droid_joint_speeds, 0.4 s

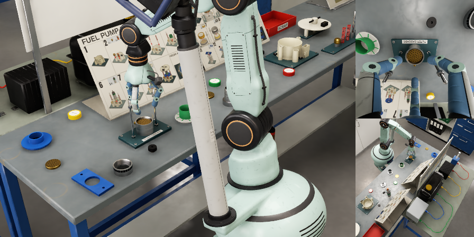R joints -18 -9 119 -4 58 -41, 318 96 114, 1 0 -100, 50 87 0, 61, tips 0 -39 147, 33 20 146, -33 19 146. Torso joints 144. Base. Camera -821 972 910, 64 -57 -51, -69 -72 -5

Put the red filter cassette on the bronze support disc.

[0.03, -0.16, -0.28, 0.02, 0.44, -0.07, 0.56, 0.000, 0.000, 0.000, 0.000, 0.000, 0.000, 0.000, 0.000, 0.000, 0.000, 0.000, 0.000, 0.000]
